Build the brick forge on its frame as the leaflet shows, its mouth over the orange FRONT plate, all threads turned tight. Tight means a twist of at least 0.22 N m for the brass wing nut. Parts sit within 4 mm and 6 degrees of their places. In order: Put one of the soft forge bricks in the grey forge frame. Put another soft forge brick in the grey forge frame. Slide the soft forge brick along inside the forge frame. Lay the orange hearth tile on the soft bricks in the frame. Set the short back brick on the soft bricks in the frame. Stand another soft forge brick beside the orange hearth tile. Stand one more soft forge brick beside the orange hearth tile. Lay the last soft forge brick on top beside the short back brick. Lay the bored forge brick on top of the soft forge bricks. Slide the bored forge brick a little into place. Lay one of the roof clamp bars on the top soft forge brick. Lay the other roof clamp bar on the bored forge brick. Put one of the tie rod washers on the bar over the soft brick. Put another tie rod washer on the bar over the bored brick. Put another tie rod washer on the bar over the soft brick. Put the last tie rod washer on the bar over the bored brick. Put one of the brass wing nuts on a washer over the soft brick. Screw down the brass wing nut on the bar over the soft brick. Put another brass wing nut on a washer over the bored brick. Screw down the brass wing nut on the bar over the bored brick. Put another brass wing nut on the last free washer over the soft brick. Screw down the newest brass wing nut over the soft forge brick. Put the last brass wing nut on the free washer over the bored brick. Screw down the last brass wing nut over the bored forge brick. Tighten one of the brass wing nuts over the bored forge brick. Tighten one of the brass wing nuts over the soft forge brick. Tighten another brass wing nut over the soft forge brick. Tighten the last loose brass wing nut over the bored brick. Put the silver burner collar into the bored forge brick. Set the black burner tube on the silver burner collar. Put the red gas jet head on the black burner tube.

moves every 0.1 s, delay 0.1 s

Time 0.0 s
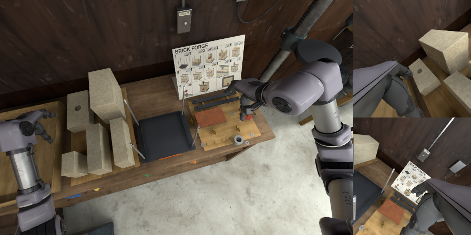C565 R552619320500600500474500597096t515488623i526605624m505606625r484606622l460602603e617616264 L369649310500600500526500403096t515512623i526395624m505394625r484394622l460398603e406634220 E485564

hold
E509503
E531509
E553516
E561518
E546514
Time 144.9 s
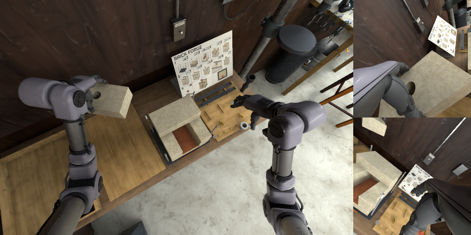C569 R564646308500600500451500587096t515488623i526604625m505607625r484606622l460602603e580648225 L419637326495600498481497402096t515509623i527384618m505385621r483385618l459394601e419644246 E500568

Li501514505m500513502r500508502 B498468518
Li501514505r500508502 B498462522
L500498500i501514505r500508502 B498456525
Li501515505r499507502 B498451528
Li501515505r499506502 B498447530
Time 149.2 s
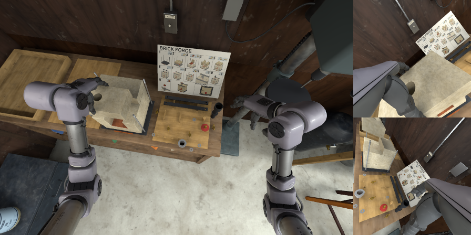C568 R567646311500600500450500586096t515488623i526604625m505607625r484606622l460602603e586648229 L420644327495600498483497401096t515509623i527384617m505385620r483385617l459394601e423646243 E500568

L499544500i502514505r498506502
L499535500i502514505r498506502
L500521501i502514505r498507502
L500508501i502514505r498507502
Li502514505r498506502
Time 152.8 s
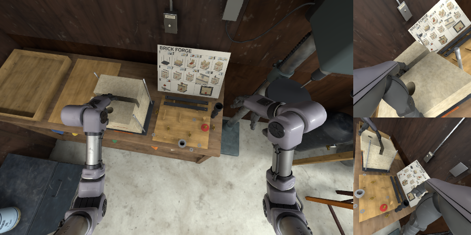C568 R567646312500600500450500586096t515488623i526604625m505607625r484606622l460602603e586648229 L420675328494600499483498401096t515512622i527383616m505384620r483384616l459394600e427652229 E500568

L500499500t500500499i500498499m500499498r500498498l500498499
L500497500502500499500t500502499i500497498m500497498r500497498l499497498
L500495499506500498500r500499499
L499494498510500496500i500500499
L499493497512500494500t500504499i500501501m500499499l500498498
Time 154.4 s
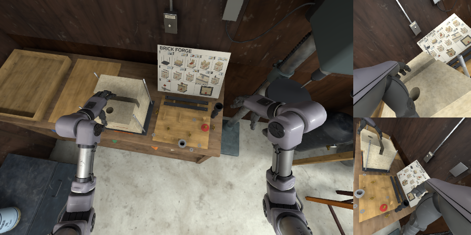C568 R567646312500600500450500586096t515488623i526604625m505607625r484606622l460602603e585648229 L420671330504598522484522404096t515525617i527382616m505381617r483380614l458387595e419652219 E500568

L501502508
L501502508
L501502509
L501502508
L501502508
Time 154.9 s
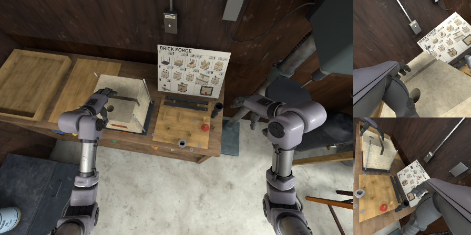C568 R567646311500600500450500586096t515488623i526604625m505607625r484606622l460602603e585648229 L420671334504598522484522404096t515526616i527382616m505381617r483380614l458387595e421652223 E500568

L501502508
L502502508
hold
L501501502
L500501501
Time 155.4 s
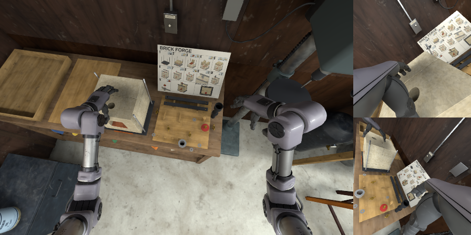C568 R567646312500600500450500586096t515488623i526604625m505607625r484606622l460602603e585648229 L421672337504598521484522404096t515526616i527382616m505381617r483380614l458387595e423652227 E500568

hold
L499499497
L499498493
L499498494
hold
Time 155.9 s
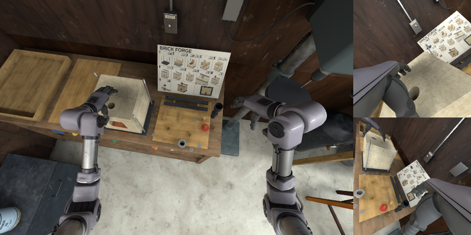C568 R567646312500600500450500586096t515488623i526604625m505607625r484606622l460602603e586648229 L421672336504598522484522404096t515526617i527382616m505381617r483380614l458387595e423652225 E500568

hold
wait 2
Rr501492501l500499501
Rr503463496l504480506
Rr505438470l511449497
Rr504446450l512438470
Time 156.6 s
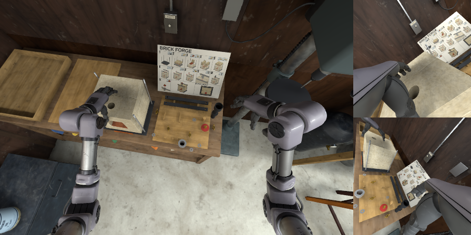C568 R567646312500600500450500586096t515488623i526604625m505607625r485593623l461597606e586648229 L420671335504598522484522404096t515525617i527382616m505381617r483380614l458387595e422652224 E500568

Rr502472454l508459452
Rr500494475l502485463
Rr500499492l500499484
Rr500500495l500500495
Rt500499500r500501496l500501496
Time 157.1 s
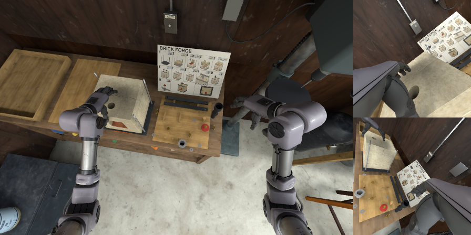C568 R567646312500600500450500586096t515489623i526604625m505607625r489539570l473537563e586648229 L420671335504598522484522404096t515525617i527382616m505381617r483380614l458387595e422652224 E500568

hold
hold
hold
R505495499500503500500t500503501i500497501m500496500 L501488498500501500500
R511495497500507500500t500507501i499493500m500493500 L503476494499503500500
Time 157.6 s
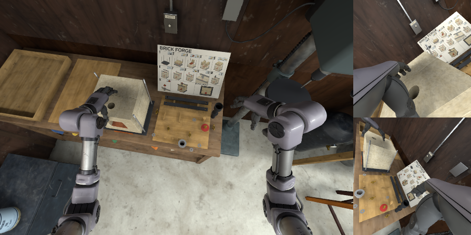C568 R567646312500600500450500586096t515488623i526604625m505607625r489540566l473537559e586648229 L420671335504598522484522404096t515525617i527382616m505381617r483380614l458387595e422652224 E500568

R516514496500510500500t500510501i499490500m500490500 L508470486496506501500
R518538496500511500500t500511500i499490499m500489500 L512471477493510503500
R513549496500508500500t500510500i499491500m500489500 L514474472492512503500
R507552498500505500500t500510500i499491500m500489500 L515475471492513502500
R502553499t500511500i499490500m500489500 L515477472492514502500
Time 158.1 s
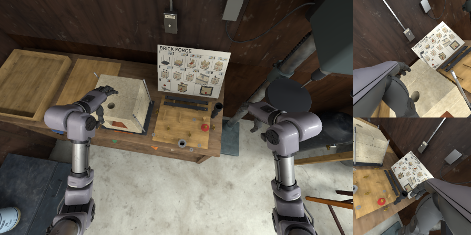C568 R575658310500600500464500593076t515501624i524591625m505593625r489540566l473537559e590648217 L425657326503599514470514406096t515525617i527382616m505381617r483381614l458387595e418650225 E500568

R500551500t500512500i499489500m500489500 L515479473492513503500
R500542500t500512500i499489500m500489500 L512483478493510502500
R500530499t500511500i500495500m500490500 L509488485494507501500
R499516499t500503500i500495500m500495500 L504494492
Rt500502500m500497500 L502498497499502500500
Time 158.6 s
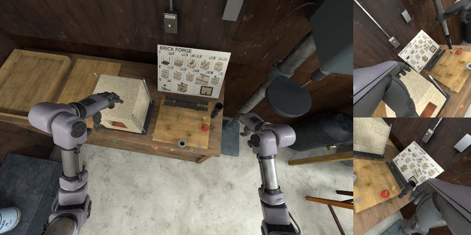C568 R575682310499600500466500594043t515518624i523575625m505576625r489540566l473537559e582652209 L432647312500600501451501413096t515525617i527382616m505381617r483381614l458387595e416649229 E500568

Ri500499500
Rt500510498i500495499m500494498r500500498l500500499
Rt500502500i500499500m500499500r500500499l500500501
Rt500504500i500497500m500498500l500501500 B502503499
Rt500497501i500502500m500503501r500500501l500500501 B506509496
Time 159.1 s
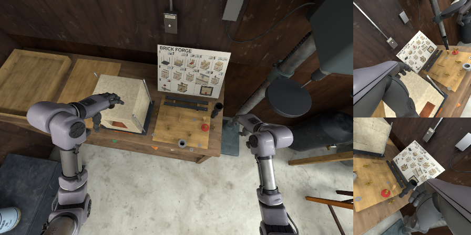C568 R575684309499600500466500594031t515525623i523571625m505570624r489540565l473537559e581652209 L432647312500600500450500414096t515525617i527382616m505381617r483381614l458387595e415649229 E500568

R499500501i500501500 L499499501 B511517493
B515524490
B518529487
B522534484
B526540482
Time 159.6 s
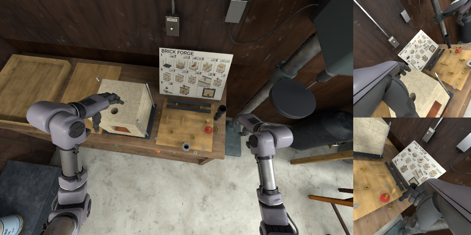C569 R575678308499600500466500594035t515522624i523572625m505573625r489540566l473538560e581647207 L432641310500600500450500414096t515525617i527382616m505381617r483381614l458387595e415643228 E500568

B529544481
B532549479
B534552477
B535554476
B536556475
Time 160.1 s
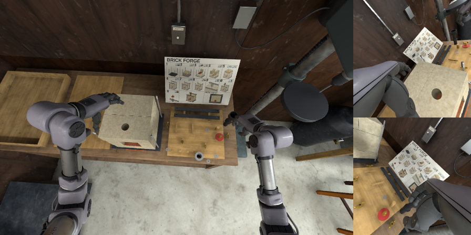C568 R572682308499600500468500595035t515522624i523572625m505573625r489540566l473538560e575651207 L429645313499600500448500415096t515525617i527382616m505381617r483381614l458387595e410647231 E500568

B538558474
B540560474
R500500501 B539559474
B538558474
B537556475
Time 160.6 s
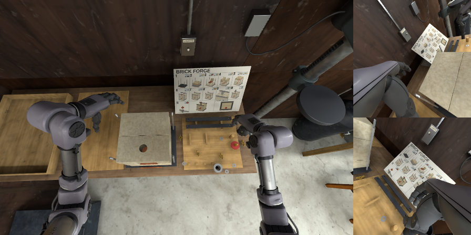C569 R572681304499600500467500594035t515522624i523572625m505573625r489540566l473538560e576650203 L429644308499600500448500414096t515525617i527382616m505381617r483381614l458387595e411646226 E500568

B535553477
B532550478
B530547479
B528542481
B524537484
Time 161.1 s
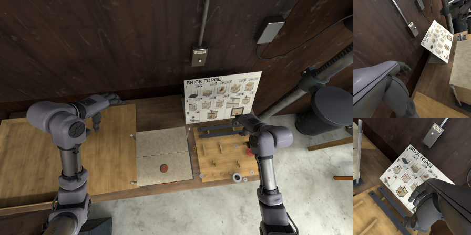C569 R573681309499600500466500594035t515522624i523572625m505573625r489540566l473538560e578650208 L430644312500600500449500414096t515525617i527382616m505381617r483381614l458387595e413646229 E500568

B520532486
B516526489
B512519492
B508512494
B504506497
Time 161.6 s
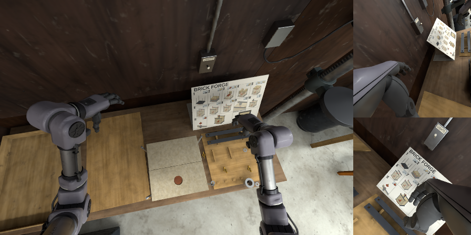C568 R573679308499600500464500593035t515522624i523572625m505573625r489540566l473538560e581648208 L430642308500600500451500413096t515525617i527382616m505381617r483381614l458387595e415644225 E500568

hold
hold
hold
hold
R506513498500504500500
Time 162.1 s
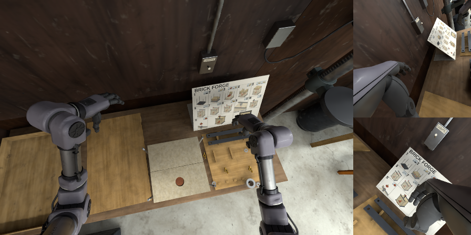C569 R574677308500600500465500594035t515522624i523572625m505573625r489540566l473538560e580646207 L431640310500600500450500413096t515525617i527382616m505381617r483381614l458387595e414642227 E500568

R513527496500508500500
R515538494500510500500
R515544495500510499500
R509547496501507499500
R505548498
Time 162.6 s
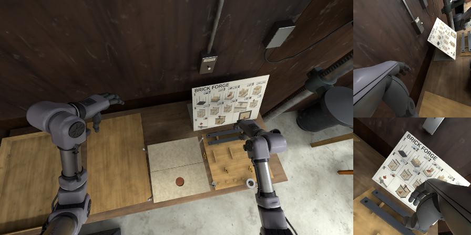C569 R580692306500600499478501598035t515522624i523572625m505573625r489540566l473538560e579646203 L431640310500600500450500413096t515525617i527382616m505381617r483381614l458387595e414642227 E500568

R502540499500501500500
R500529500
R499517500
R500509500
R500503500
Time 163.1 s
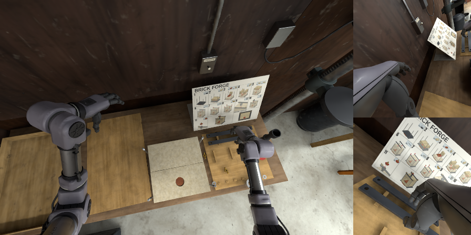C568 R582711306499600499481501598035t515522624i523572625m505573625r489540566l473538560e574647204 L431640310500600500450500413096t515525617i527382616m505381617r483381614l458387595e414642227 E500568

hold
R500500500
hold
hold
hold
R500511501
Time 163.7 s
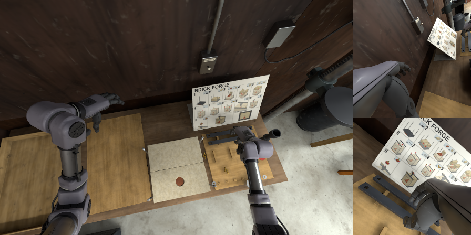C568 R582712306500600500481500598035t515522624i523572625m505573625r489540566l473538560e574647205 L431640310500600500450500413096t515525617i527382616m505381617r483381614l458387595e414642227 E500568

R500521501
R499524500
R499519500
R500511501
R500504500
